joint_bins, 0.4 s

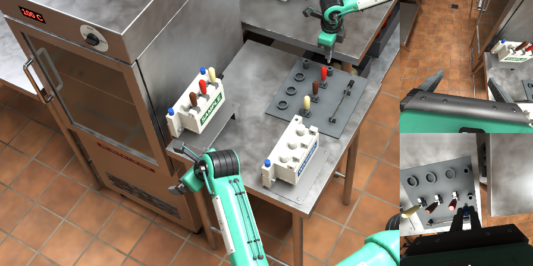R joints 114 42 -122 93 -73 74 -147, 635 -275 972, 1 0 -100, 18 -98 0, 16. L joints 116 76 -93 110 80 -75 36, 611 442 1167, 64 0 -77, 0 -100 0, 110. Torso joints 601. Camera -56 895 2398, 47 -37 -80, -75 -64 -15

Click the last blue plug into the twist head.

140 105 137 137 141 133 159 1 128 128 128 128 128 128 128 255 128
